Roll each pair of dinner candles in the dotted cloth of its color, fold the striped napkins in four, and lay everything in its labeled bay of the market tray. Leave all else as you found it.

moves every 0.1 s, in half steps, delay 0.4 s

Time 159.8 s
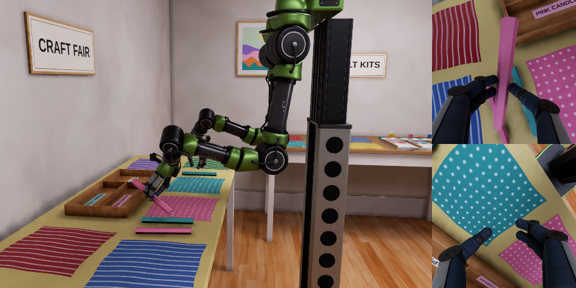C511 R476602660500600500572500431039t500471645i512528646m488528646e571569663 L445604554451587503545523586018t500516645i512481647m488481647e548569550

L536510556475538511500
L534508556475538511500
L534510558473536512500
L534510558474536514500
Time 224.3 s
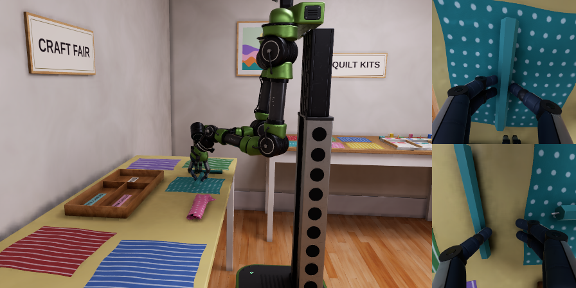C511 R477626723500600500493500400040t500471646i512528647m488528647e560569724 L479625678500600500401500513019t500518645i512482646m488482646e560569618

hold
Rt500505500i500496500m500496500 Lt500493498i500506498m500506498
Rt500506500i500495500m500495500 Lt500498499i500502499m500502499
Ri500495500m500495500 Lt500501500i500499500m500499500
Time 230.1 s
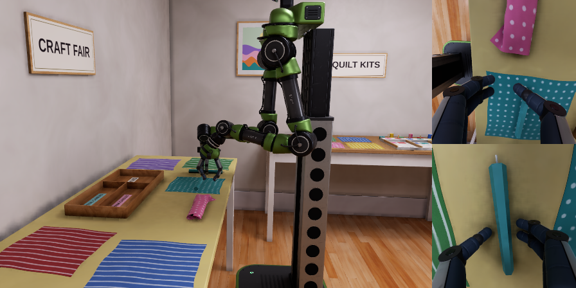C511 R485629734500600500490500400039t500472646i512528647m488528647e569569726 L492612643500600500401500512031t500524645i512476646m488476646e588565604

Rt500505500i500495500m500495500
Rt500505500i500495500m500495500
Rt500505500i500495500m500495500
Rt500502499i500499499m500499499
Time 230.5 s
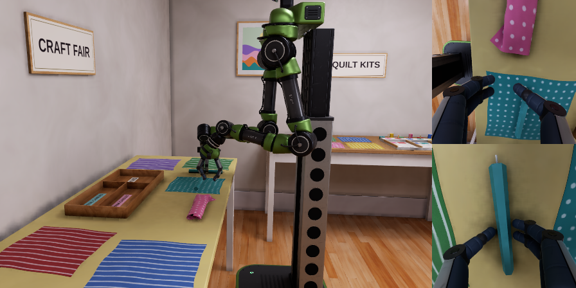C511 R485629734500600500490500400027t500478646i512522647m488522647e569569726 L492612643500600500401500512031t500524645i512476646m488476646e588565604

Rt500506497i500496498m500496498
Rt500510495i500493497m500493497
Rt500511495i500492497m500492497
Rt500510496
Rt500509497i500491497m500491497
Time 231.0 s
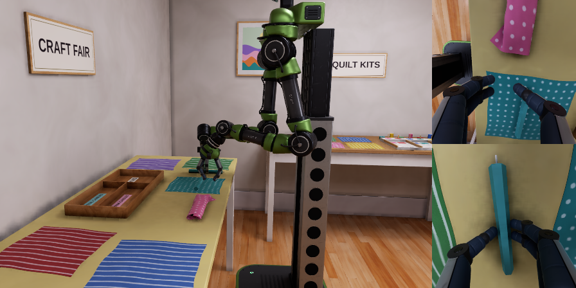C511 R485628734500600500490500400020t500481646i512518647m488518647e569569726 L492612643500600500401500512031t500524645i512476646m488476646e588565604

hold
hold
R502482498500498500500
R503464495500494500500
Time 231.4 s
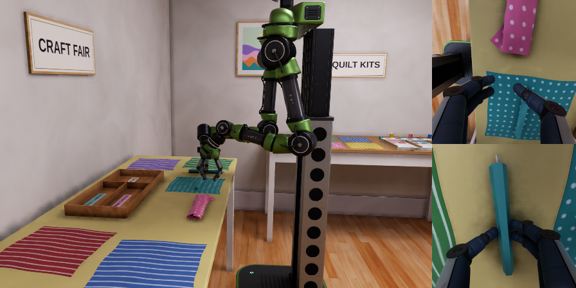C511 R485629734500600500490500400019t500483644i512518646m488518646e569569726 L492612643500600500401500512031t500524645i512476646m488476646e588565604

R504446487500486500500
R507440479500478500500
R508452469502468502500
R507470461502462502500
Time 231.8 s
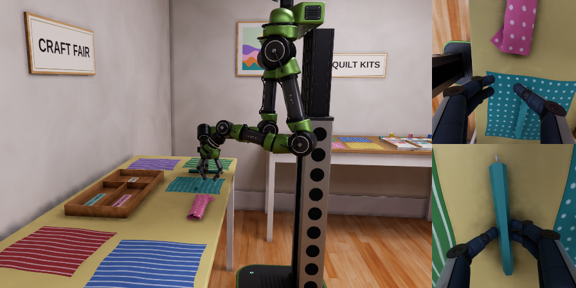C511 R485627734500600500491500400019t500483645i512518646m488518646e569569726 L492612643500600500401500512031t500524645i512476646m488476646e588565604

R508486453503458504500
R507494451503456504500
R509496448501456504500
R509496448500456502500
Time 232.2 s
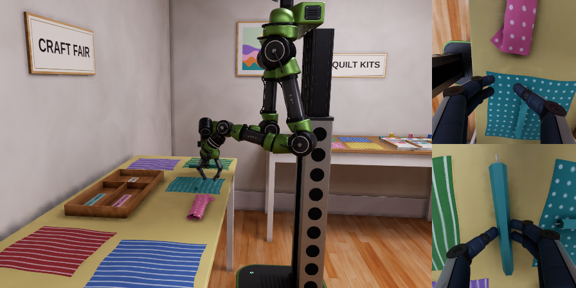C511 R486618730499600501505501400019t500482645i512518646m488518646e572569727 L492612643500600500401500512031t500524645i512476646m488476646e588565604

R509498448500456502500
R507498449502456502500
R507496449503456504500
R509496450501456504500
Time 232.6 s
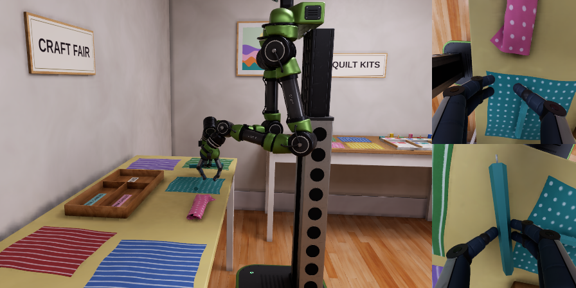C511 R486617723498600502528502404019t500482645i512518646m488518646e575569728 L492612643500600500401500512031t500524645i512476646m488476646e588565604

R509496450501456504500
R509496450500456502500
R509496448502456502500
R507496449500458502500
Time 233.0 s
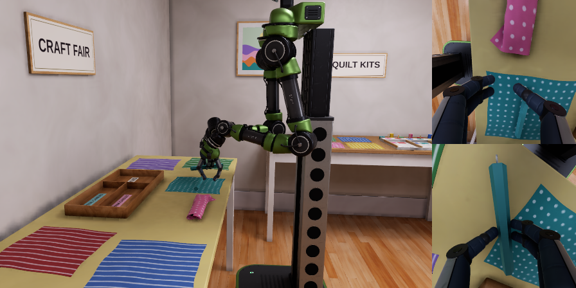C511 R488617714496600502552504415019t500482645i512518646m488518646e578569730 L492612643500600500401500512031t500524645i512476646m488476646e588565604

R507498449501458504500
R507498449501456504500
R509498446503456504500
R506500443503456504500
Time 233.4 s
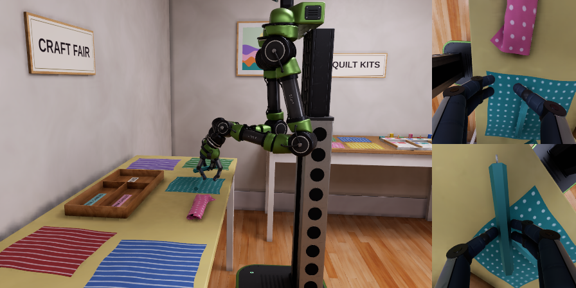C511 R489616705494600502573506431019t500482645i512518646m488518646e581569732 L493612643500600500401500512031t500524645i512476646m488476646e588565604

R505502435503456504500
R505506431503456504500
R502514429503458504500
R501524435503464504500
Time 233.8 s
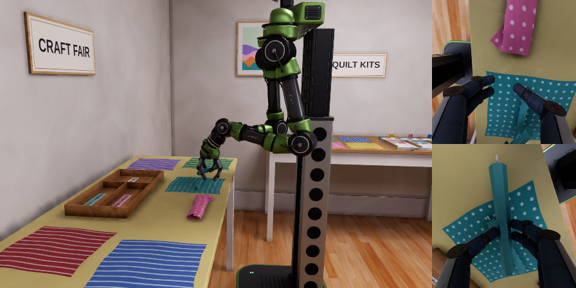C511 R490616695491600502589508456019t500482645i512518646m488518646e581568735 L493612643500600500401500512031t500524645i512476646m488476646e588565604

R501540451503476504500
R502552469
R502548486500496500500
R501536494
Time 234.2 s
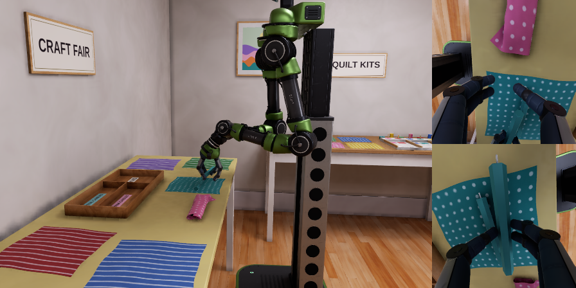C511 R490617684489599501597511477019t500482645i512518646m488518646e580569735 L493612643500600500401500512031t500524645i512476646m488476646e588565604

hold
hold
hold
R502500500
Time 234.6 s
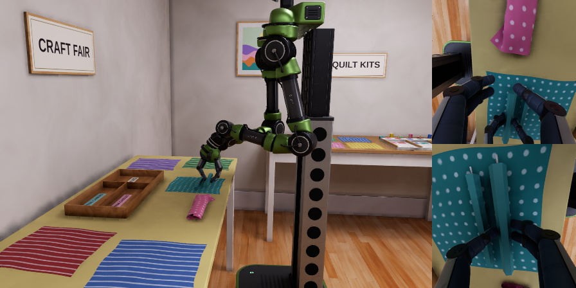C511 R490625677488599502599512488019t500482645i512518646m488518646e577569734 L493612643500600500401500512031t500524645i512476646m488476646e588565604

hold
Rt500506498i500493498m500493498
Rt500502499i500498499m500498499
Rt500499500i500501500m500501500
Rt500498500i500502500m500502500
Rt500497500i500503500m500503500
Ri500503500m500503500
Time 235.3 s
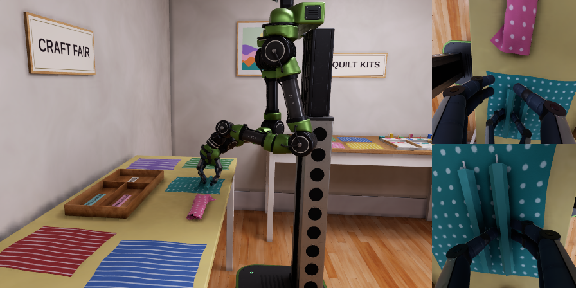C511 R490628677488599501599512488019t500482645i512518646m488518646e577569733 L493612643500600500401500512031t500524645i512476646m488476646e588565604

Rt500497500
hold
Rt500498500
hold
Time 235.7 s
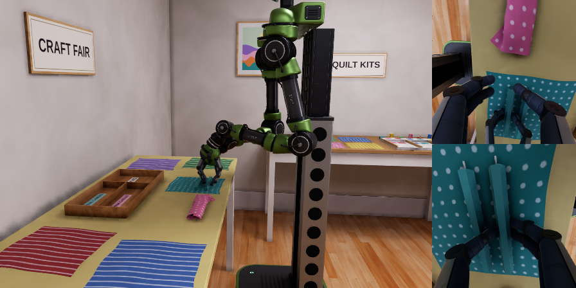C511 R490628677488599501599512488023t500480645i512520646m488520646e577569733 L493612643500600500401500512031t500524645i512476646m488476646e588565604

Rt500499501
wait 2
R502486502 L502502502t500496500i500504500m500505500
R504470501 L505504503
R511454509 L507506509t500496500i500504500
R521448519499502496500 L510510513500498498500i500501500m500501500
R531458538499504492500 L513514518t500495499i500504499m500504499
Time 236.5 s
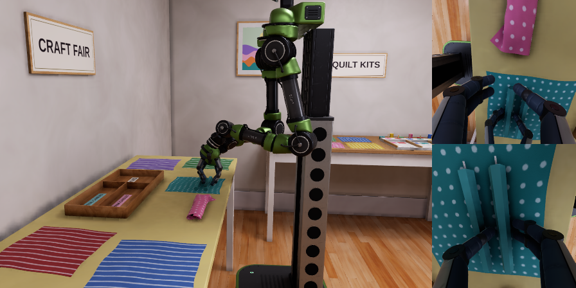C511 R490628677488599501599512488029t500476646i512522646m488523646e577569733 L493612643500600500401500512031t500524645i512476646m488476646e588565604

R540476553498504488500 L515518522500498498500t500499500i500501500m500501500
R545490562498506486500 L518524526500498498500t500495499i500504499m500504499
R547496564500506484500 L520528530500496498500t500502501i500500501m500499501
R544506559500506486500 L520528532
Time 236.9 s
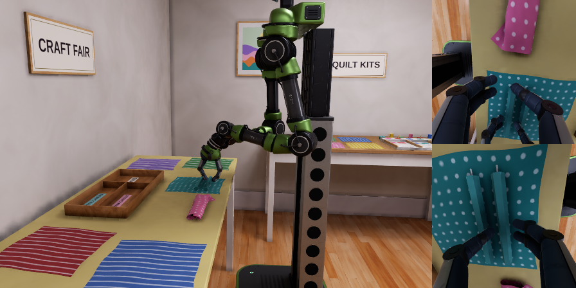C511 R492620679489599501599511487029t500476646i512522646m488523646e580568736 L494614645500600500401500511022t500520645i512480646m488481646e587565603

R537516547500506488500 L520526530
R527522535 L515520522500498498500m500499500
R517518522499504496500 L510514515
R510512511500502498500 L505508509
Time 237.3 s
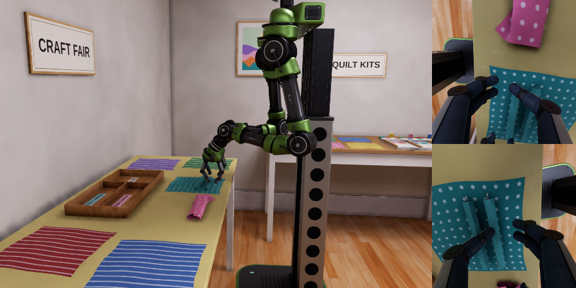C511 R500618689498600500599502484029t500476646i512522646m488523646e587567740 L496618649502600500400502510018t500518645i512482646m488483646e586565601

hold
hold
hold
R500506500t500504500i500496500m500496500 L502506500
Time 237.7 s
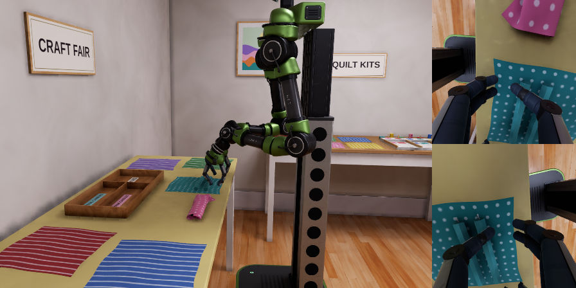C511 R504621695502600500598498482029t500476646i512522646m488523646e591566742 L499622653502600499400502509021t500520646i512482647m488482647e584565600

R502514500t500504499i500498500m500498500 L502514500
R502522500t500504500i500497500m500497500 L502522500
R502526500t500504499m500498500 L500526500
R500526500t500507498i500495499m500495499 L500526500
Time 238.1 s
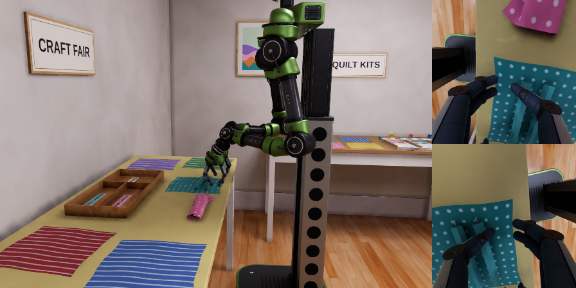C511 R505622696502600500598498481029t500476646i512522646m488522646e591566742 L499622653503600500400503508021t500520646i512482647m488482647e584565600

R502524500t500502500i500499500m500499500 L500524500
R500518500t500498500 L500518500
R502512500t500496501 L502512500
L502506500
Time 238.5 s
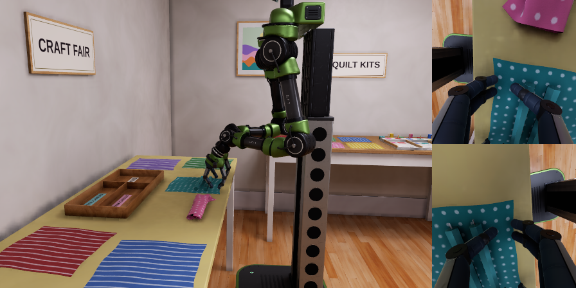C511 R505627696502600500598498481019t500482645i512519646m488519646e591566742 L499627653503600499400503509021t500520646i512482647m488482647e584565600

hold
hold
R500502500t500502501i500497500m500497500 Lt500496500i500505500m500504500
Rt500503501i500496500m500496500 Lm500505500
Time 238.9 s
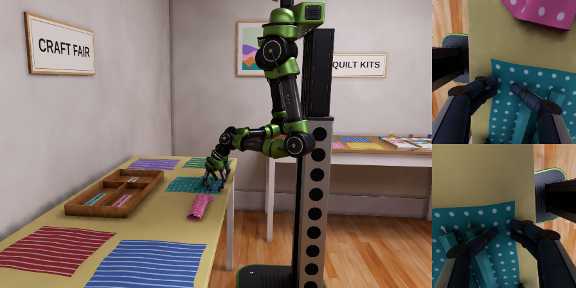C511 R505629696502600500598498481019t500482645i512518646m488518646e591566742 L499629653502600500400502508021t500519645i512482647m488482647e584565600

Rm500496500 Lt500496500i500506500m500505500
Rt500504500i500496500m500496500 Lt500496500i500506500m500505500
Rt500504500i500496500m500496500 Lt500496501i500506500m500505500
Rt500504500i500496500m500496500 Lt500496501i500506500m500505500
Rt500504500i500496500m500496500 Lt500496500i500506500m500505500
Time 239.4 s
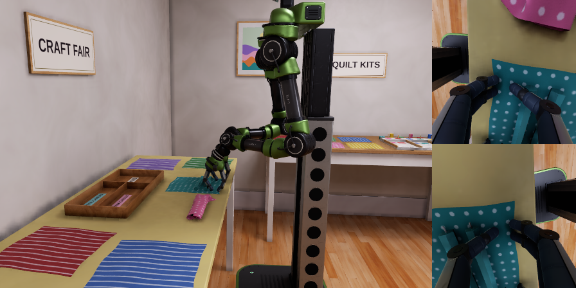C511 R505629695502600500598498481016t500483645i512516646m488516646e591566742 L499629653502600500400502508016t500517645i512485647m488484647e584565600

Rt500504500i500496500m500495500 Lt500495500i500506500m500506500
Rt500504500i500496500 Lt500495500i500506500m500506500
Rt500504500i500496500m500495500 Lt500495500i500506500m500506500
Rt500504500i500496500m500495500 Lt500495500m500506500
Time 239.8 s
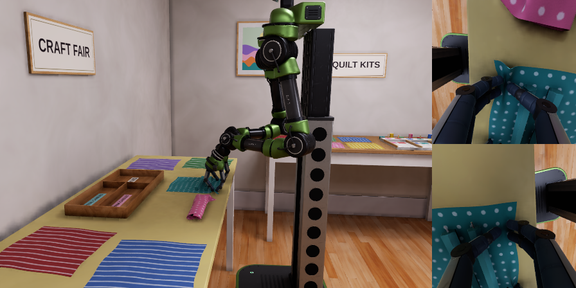C511 R504629695502600500598498481007t500488645i512512646m488512646e591566742 L499629653502600500400502508005t500513646i512491647m488489647e584566600

Ri500496500 Lt500494499
Rt500504500i500495500m500495500 Lt500493497i500507497m500506497
Rt500504500i500495500m500495500 Lt500481490i500516492m500515492
Rt500505500i500495500 Lt500472482i500523486m500523486
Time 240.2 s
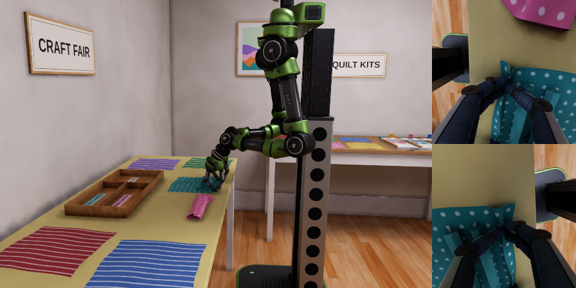C511 R505629695502600500598498481000t500492645i512508646m488507646e591566741 L499629653502600500400502508000t500508646i512497647m488495647e584566600

Rt500506497i500495497m500494497 Lt500470480i500525485m500525485
Rt500518490i500485492m500485492
Rt500528482i500477487m500476487 Lt500474483
Rt500529480i500476486m500475485
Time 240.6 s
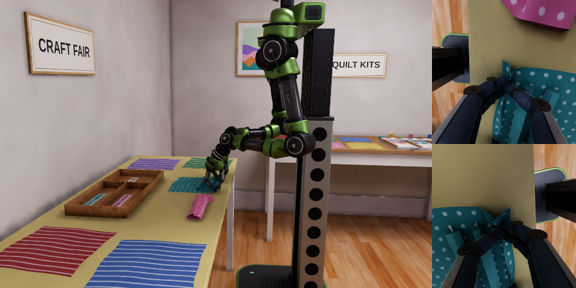C511 R505629695502600500598498481000t500494646i512504647m488504647e591566741 L499629653502600500400502508000t500507646i512498647m488497647e584566600

Rt500527482m500477487
hold
Rt500525483i500480488
hold
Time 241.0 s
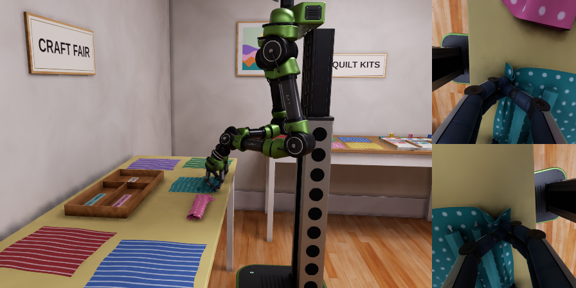C511 R505629695502600500598498481000t500498644i512501646m488501646e591566741 L499629653502600500400502508000t500503644i512500646m488499646e584566600

hold
R500498502502500498500 L502500498
R498492502501498496500 L500496498500500498500
R494482501499498494500 L498490498499500496500
R492476501499498494500 L496482501501500496500m500522487
R490476501499498492500m500478487 L492478501501500492500
R490480501499498490500 L492478501501500490500
R488482500498498488500 L490480499498500488500i500518488
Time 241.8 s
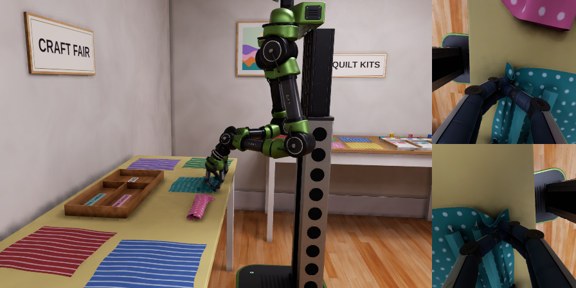C511 R504628696504600500598497482000t500499643i512499645m488501646e591566741 L499628653503600500400503509000t500502643i512502646m488500646e583566601

R490486501500498488500 L490484499498500488500
R492490501 L490488501499500490500
R496494501501498494500 L494492501499500492500
hold
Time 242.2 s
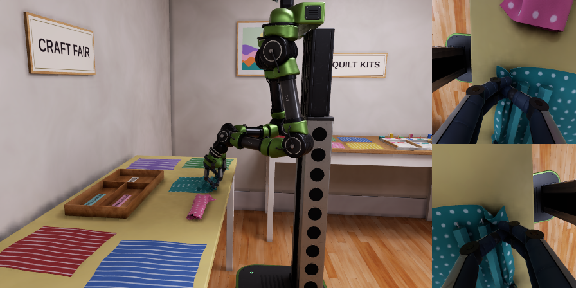C511 R503624696509600499598491483000t500500643i512499645m488500646e588567738 L498625653508600500401508509000t500500643i512504645m488502645e581567603

Lt500478485
hold
hold
R496498501500500498500t500522486i500482490m500480489 L496498501500500498500t500480487i500516490m500517489
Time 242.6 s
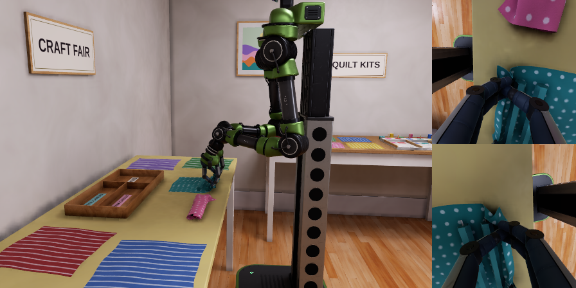C511 R501623696513599500598487484000t500500643i512499645m488500646e586568736 L496623654513599499401513509000t500500642i512504644m488502645e579567606

R490496501499500494500t500520488i500484491m500482490 L492496501499500494500t500482489i500514492m500516491
R482494502498500488500t500519489i500485492m500483491 L484494502500500488500t500483490i500513492m500515491
R478494503498500482500t500518489i500486492m500484491 L480494505500500482500t500484491i500512493m500514492
R474494504499498480500t500517490 L478496503499502480500t500485491
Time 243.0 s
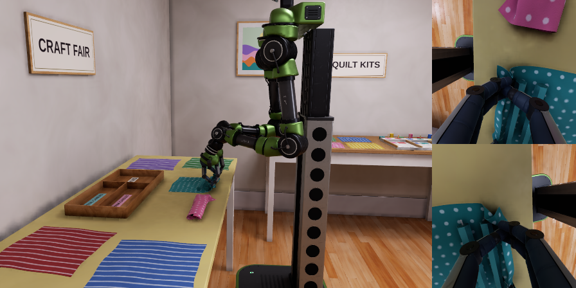C511 R501623696514599500598486484000t500500643i512499645m488500646e586568736 L496623653514599499401514508000t500500642i512504644m488502645e578567606

R472494502499498480500i500487493m500485492 L476494503499502480500i500512493m500513493
R472496502499498480500t500516490 L474496504499502480500t500486492
R472496502497498480500t500516491 L474496504497500480500i500511494
R472498502497498480500m500486492 L474498502497500478500t500505503i500494502m500495501
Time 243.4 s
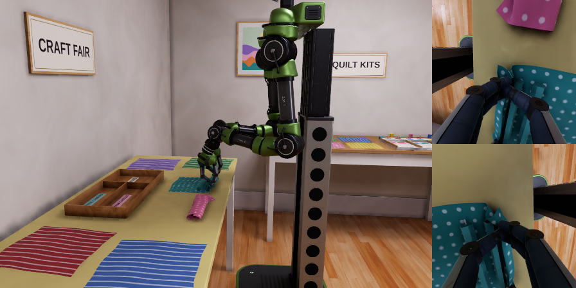C511 R498622696522598499596478484000t500499644i512499646m488500646e579569731 L493622654522598499403522508000t500501643i512504645m488502645e572569611

R472498502497498480500 L476498501497500478500i500492502
R472498502497498480500 L474498502499500480500t500504502
R472498502497498480500 L474498502499500480500m500498500
R472500502497498480500 L474500502499500480500t500503501i500497500m500499500
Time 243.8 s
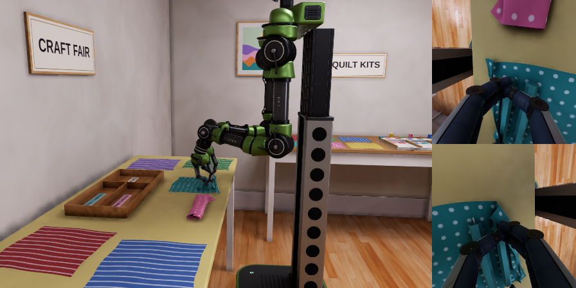C511 R494621696532595498594468486000t500499644i512499646m488500646e572569728 L490622654532595498406532509000t500501643i512504645m488501646e565569615

R470502502499498480500i500488493 L474502502499500480500t500504501
R472502502499500480500t500516491m500486493 L474502502500500482500i500497501
R476502501498500484500 L478502501498500484500t500504501i500497501
R484500502498500488500 L482500502498500488500
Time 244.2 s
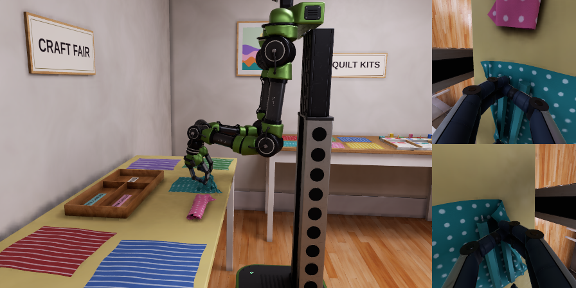C511 R489621697544590497589456487000t500499644i512499646m488500646e562569724 L485621655544590497411544509000t500501644i512499646m488497646e555569620

R490500501499498492500t500496502i500504501m500504500 L490498501499500492500t500504501
L496498501
R500498500m500503500 Lt500504501
Li500496501m500499500
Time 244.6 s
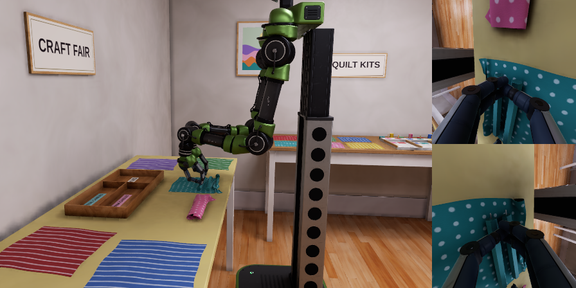C511 R484621697554584497583446489000t500499644i512500646m488500646e552568721 L481622655554584497416554508000t500501643i512499645m488497646e545568623

Rt500498500m500499500 Lt500504501
Rt500497500i500502500m500501500 Li500495501
Rm500501500 Lt500505501
Rt500498500i500501500m500500499 Li500495502m500498501
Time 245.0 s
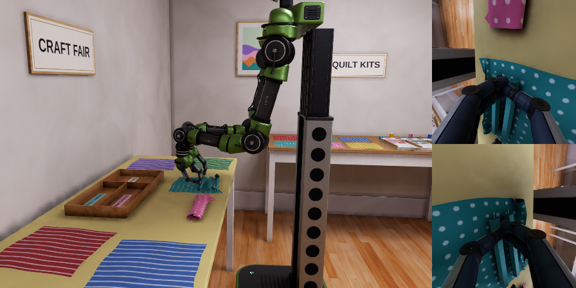C511 R483622697557582497581443490000t500497645i512503646m488504647e549567721 L479622655557582496419557508000t500502642i512499645m488497646e542567624

Rt500499500m500499499 Li500494502
Lt500505501
R504498499500500502500i500501500 L504498499500500502500t500506502i500493503m500497501
R512496496499500510500t500493501i500507501m500505501 L512496500501500508500t500512502i500488503m500491501
R521494493500500518500t500485501i500515501m500514501 L523492503500500518500t500520503i500480504m500483502
R537488491502498530500t500480502i500519502m500518501 L537486503502498530500t500519502i500482501m500482501
R547484490501498538500t500486501i500514501 L549484503501498538500t500512501
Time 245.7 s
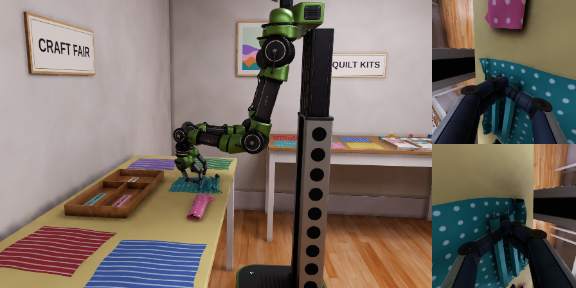C511 R483621697557582497581443489000t500497644i512503646m488503646e548567721 L479622655557582496418557508000t500503641i512499644m488497646e542567624

R555486486502498544500m500508500 L555486505502498544500t500505501i500494500m500494500
R555492486502498544500m500503500 L557490506502500544500t500500501i500499500
R557498486502498544500i500500499 L559498506504500544500
R557504486502498542500 L559504506504500544500t500498500i500502499m500501499
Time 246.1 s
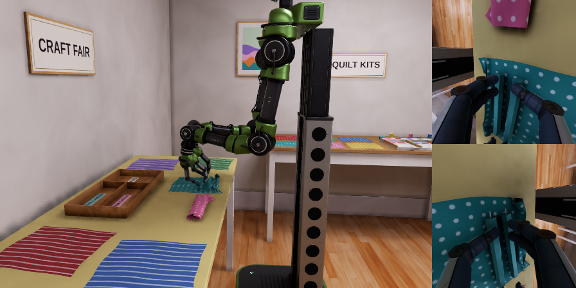C511 R487620696544590498589456490022t500480645i512519647m488518647e560569723 L484620656544590497411544508027t500524644i512479648m488480647e554569620

R553508487501498540500t500501500m500499500 L557508506503500540500
R547508488501498534500i500499500 L549506505503500534500
R535506491502498526500 L537504505502500526500t500499500
R524504495500498516500 L525502503502500516500i500501500
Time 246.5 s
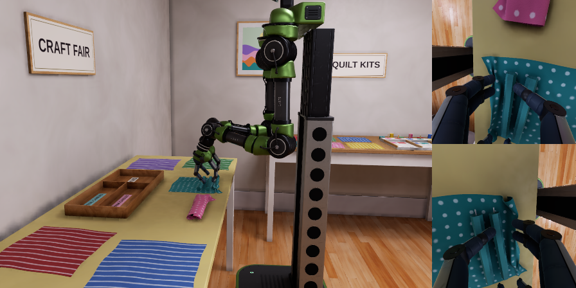C511 R495619694522598499597478490026t500478645i512521647m488521647e575569729 L492620657522598498403522508029t500524645i512477648m488478647e568569613

L512502502501500508500t500499500
R504500499 Lt500499501m500501501
Li500501500m500501501
Lt500499500m500501500
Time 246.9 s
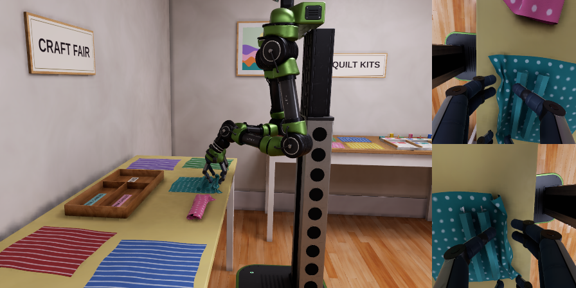C511 R502621692502600500600498491024t500478645i512520646m488520647e588567739 L500621657502600500400502508027t500523645i512479647m488479646e581566601

hold
R502502500 L502500498
R502508500 L501506492500500498500
R502514500500500498500 L502512486
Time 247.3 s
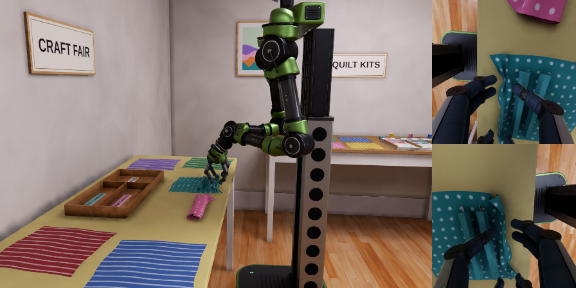C511 R503621692500600500600500492024t500479645i512520647m488520647e590566741 L500621658500600500400500508024t500521646i512480647m488480647e582566598

R502520500 L502516482499500496500
R502522500499500496500 L503520479499500496500
R504524499 L502524482499500496500
R504524499499500496500 L502526486499500496500
R502522500 L501524492
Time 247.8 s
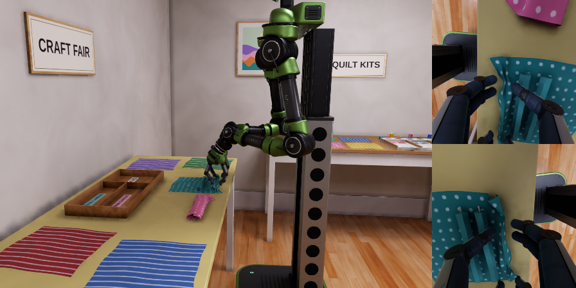C511 R503622692501600500600499492024t500479645i512520647m488520647e590566741 L500622656501600500400501508024t500521645i512480647m488480647e583565599

R502520500500500498500 L501522496500500498500
R502514500500500498500 L500516498
R502508500 L500510500
L500506500
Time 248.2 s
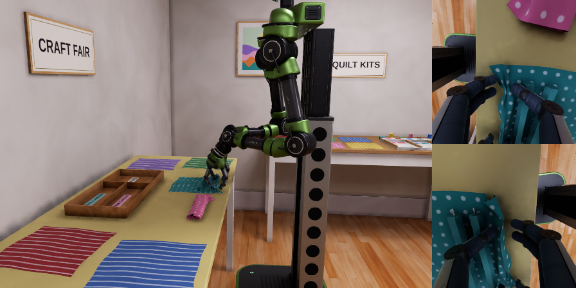C511 R503627692503600500600497492024t500479645i512520647m488520647e589566740 L501627653504600500400504508024t500521645i512480647m488480647e584565599

Lt500501501
R502504502t500500501
Lt500502501
hold
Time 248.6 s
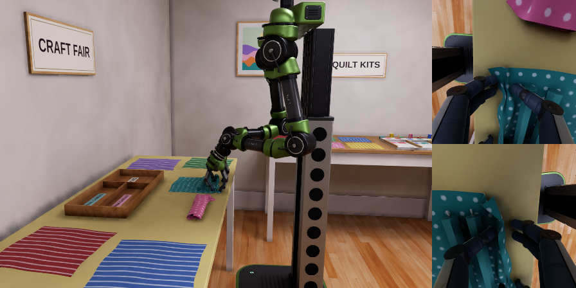C511 R503629691504600500600496492024t500479645i512520647m488520647e589566740 L500629653504600500400504508023t500520645i512480647m488480647e584565600

Rt500504500i500495500m500495500 Lt500497501i500505500m500505500
Rt500505500
Ri500495500m500495500 Lt500496501i500505500m500505500
Rt500504500i500495500m500495500 Lt500496500i500506500m500505500
Rt500504500i500495500m500495500 Lt500495500i500505500m500505500
Rt500504500i500495500m500495500 Lt500495500i500506500m500505500
